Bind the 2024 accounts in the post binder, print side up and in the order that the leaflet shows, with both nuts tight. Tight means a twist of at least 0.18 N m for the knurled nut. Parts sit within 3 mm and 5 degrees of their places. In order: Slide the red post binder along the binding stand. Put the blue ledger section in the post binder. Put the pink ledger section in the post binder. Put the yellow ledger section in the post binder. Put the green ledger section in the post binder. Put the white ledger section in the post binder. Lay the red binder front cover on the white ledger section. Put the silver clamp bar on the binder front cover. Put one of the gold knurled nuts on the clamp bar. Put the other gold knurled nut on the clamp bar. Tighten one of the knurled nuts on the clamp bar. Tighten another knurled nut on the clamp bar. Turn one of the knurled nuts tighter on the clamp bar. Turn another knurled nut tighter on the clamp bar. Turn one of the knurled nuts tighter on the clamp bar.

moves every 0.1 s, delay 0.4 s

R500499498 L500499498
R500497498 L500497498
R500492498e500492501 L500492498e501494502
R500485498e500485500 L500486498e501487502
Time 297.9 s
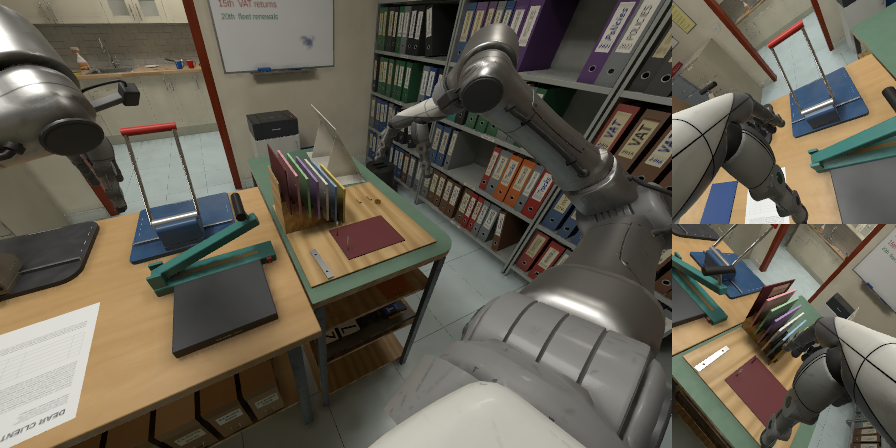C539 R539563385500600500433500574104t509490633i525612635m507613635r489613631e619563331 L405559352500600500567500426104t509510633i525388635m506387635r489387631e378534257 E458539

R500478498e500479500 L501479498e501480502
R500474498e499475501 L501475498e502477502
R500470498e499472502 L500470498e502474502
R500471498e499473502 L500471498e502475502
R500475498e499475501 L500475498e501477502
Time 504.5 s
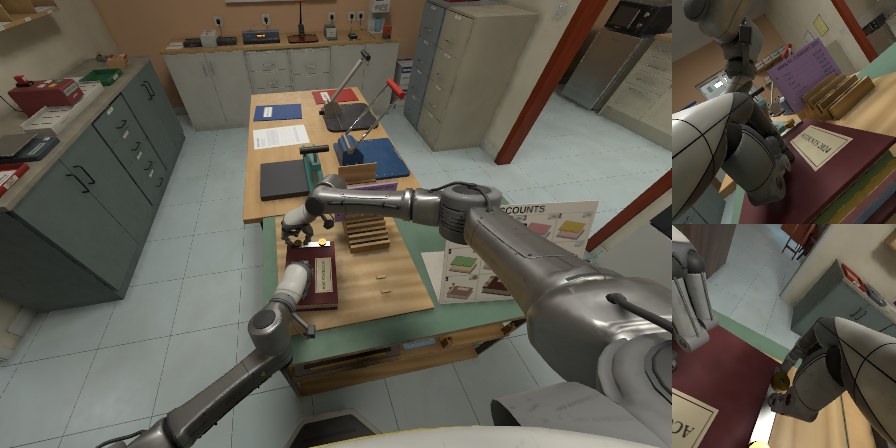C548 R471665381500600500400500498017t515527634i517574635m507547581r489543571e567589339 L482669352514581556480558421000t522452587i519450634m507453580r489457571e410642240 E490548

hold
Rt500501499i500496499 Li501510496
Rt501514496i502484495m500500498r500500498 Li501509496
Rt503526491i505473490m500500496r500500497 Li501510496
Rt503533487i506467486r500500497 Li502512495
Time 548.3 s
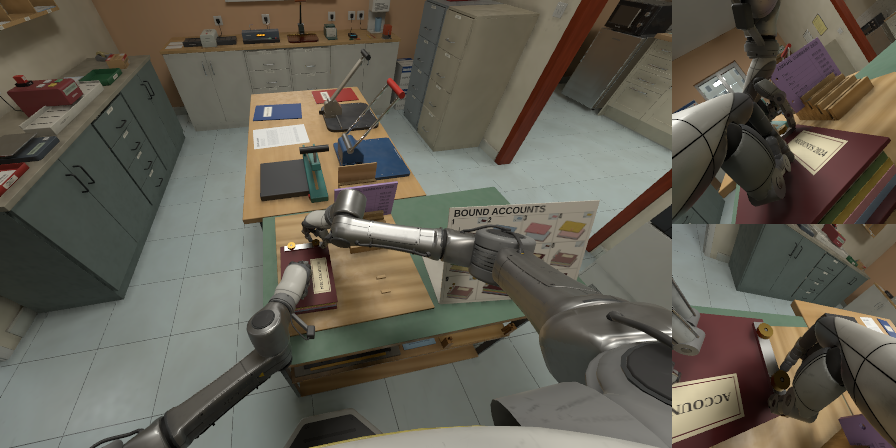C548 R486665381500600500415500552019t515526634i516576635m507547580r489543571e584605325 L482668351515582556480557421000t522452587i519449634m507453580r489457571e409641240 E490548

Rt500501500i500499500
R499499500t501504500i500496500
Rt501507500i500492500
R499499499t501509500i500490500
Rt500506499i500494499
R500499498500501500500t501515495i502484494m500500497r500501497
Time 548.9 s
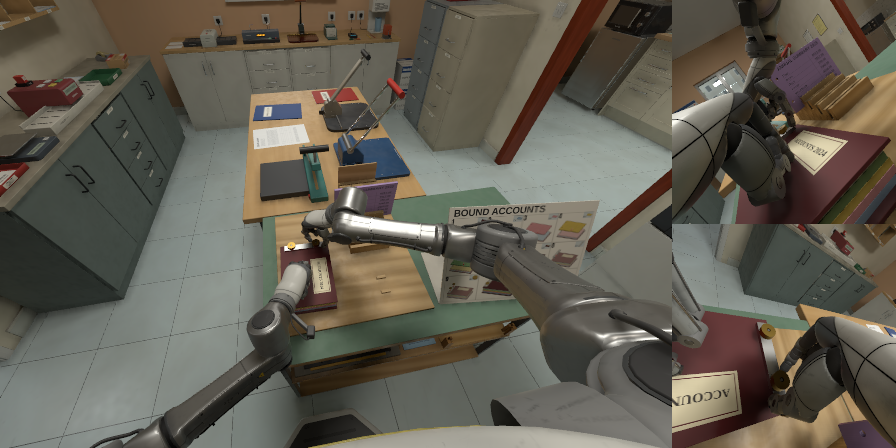C548 R486665381500600500413500549019t515526634i517576635m507547580r489543571e585604326 L482668351515582555480557421000t522452587i519449634m507453580r489457571e409641240 E490548

R500499498500508500500t503527490i505474489r500500497
R500499498500515500500t503528489i506471488m500500496r500500497
R500499498500519500500t503529488i505470487m500500497r500500497
R500499498500521500500t503529489m500500497r500500497
R500499498500521500500t503529489m500500497r500501497e489516490 Li500498501
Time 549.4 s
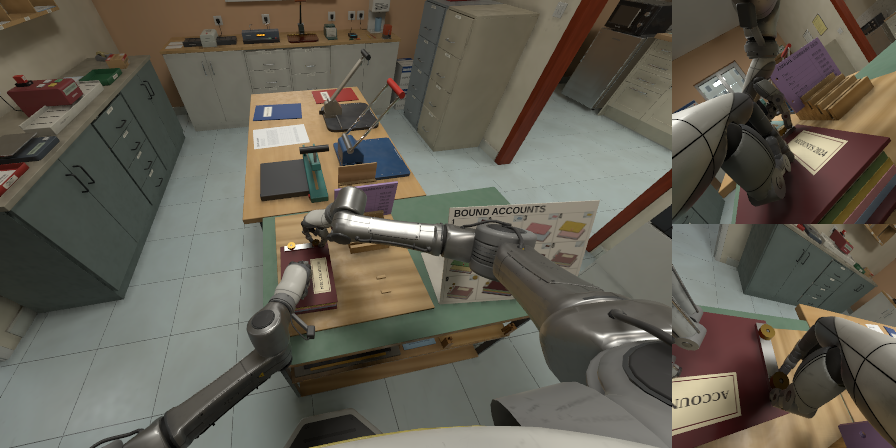C548 R486665381500600500413500550009t516533634i516570635m507547579r489543570e584604326 L482668351515582555480557421000t522452587i519449634m507453580r489457571e409641240 E490548

R499499498501520500500t503529488m500500497r500501497
R499499498501520500500t502529488m500500497r500501497
R499499498500521500500t503529488m500500497r500501497 Li500501500
R499499498500521499500t503529488m500500497
R499499498501521499500t503529488m500501497r500501498
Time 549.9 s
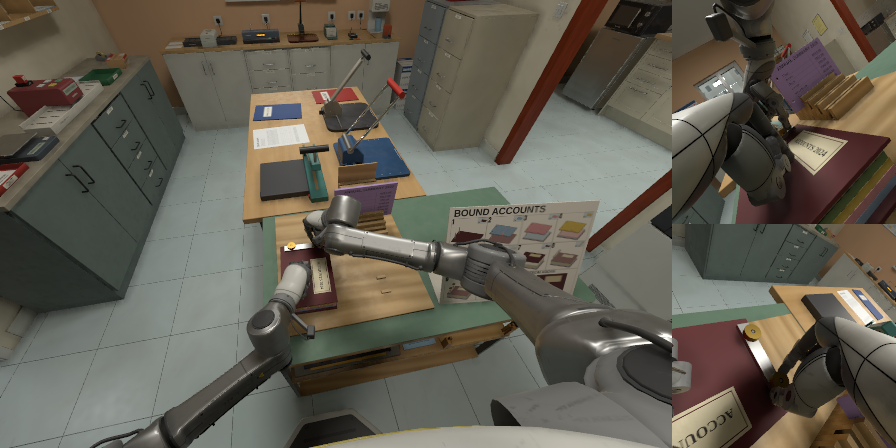C548 R486665381500600499436500577008t516534634i518569635m507547573r489544564e581613320 L482668351515582555480557421000t522452587i519448635m507453580r489457571e409641240 E490548

R499499498501521499500t503529488r500501499
R499499498500519500500t503529488e481507496
R499499499500512500500t503529488m500501499
Rt503529488
Rt503529488 Li499498500
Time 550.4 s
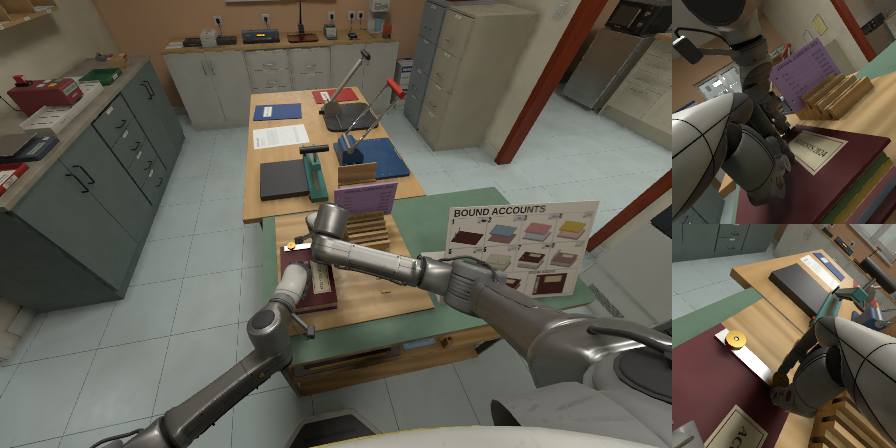C548 R486665381500600500469500595008t516534633i518569635m507548569r489546561e573620315 L482668351515582555480557421000t522452587i519449634m507453580r489457571e409641240 E490548

Rt503529488
R499499499500501500500t502522492i502477491
Rt501508498i501492498 Li499497501
Rt500499500i501500500
Ri501501500 Li499496501
Ri501501500 Li500498500
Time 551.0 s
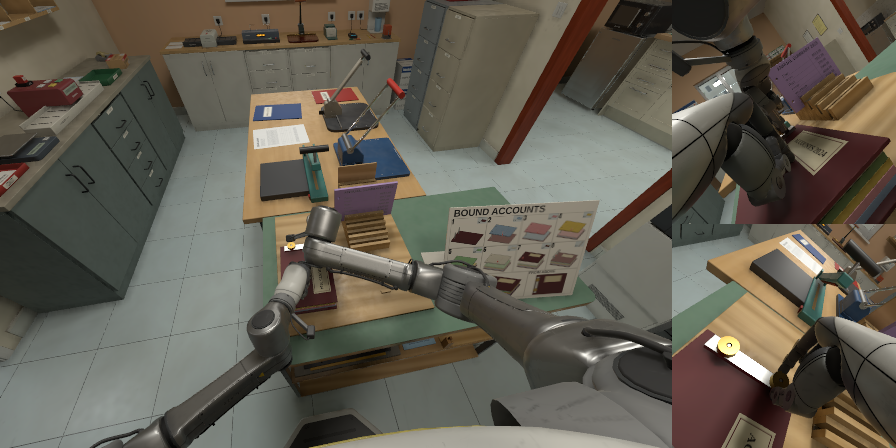C548 R486665381500600500482500598009t516534633i518569635m507549567r489546560e569622314 L482668351515582556480557421000t522452587i519450634m507453580r489457571e409642240 E490548

Rt500500499 Li500499500
Rt500498500i501502500
Rt499496500i500504500
hold
Rt499496500i499502500m500499504r500499504
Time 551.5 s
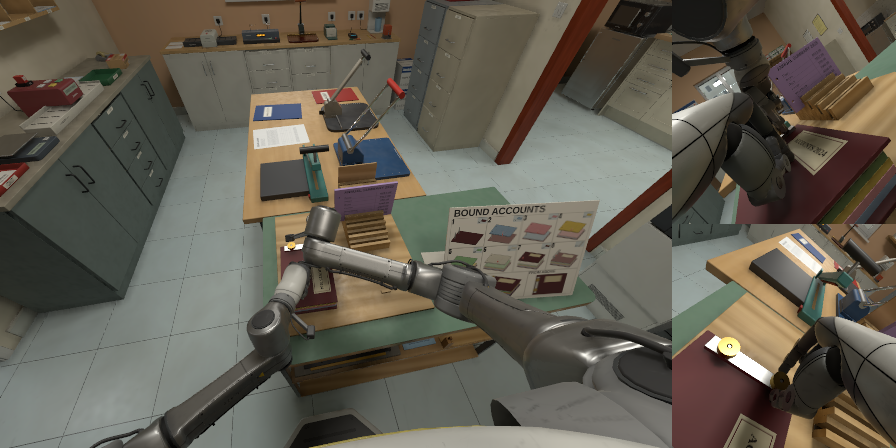C548 R486665381500600500483500599012t515532634i518571635m507549567r489546560e568622314 L482668351515582555480557421000t522452587i519449634m507453580r489457571e409642240 E490548

Ri499500500m500499506r500499506 Li499497501
Ri499500500m500500506r500499506 Li499496501
Rm500500507r500499506
Rt500500501i499501500m500500506r500499505
Rm500500502r500499504 Li499496501
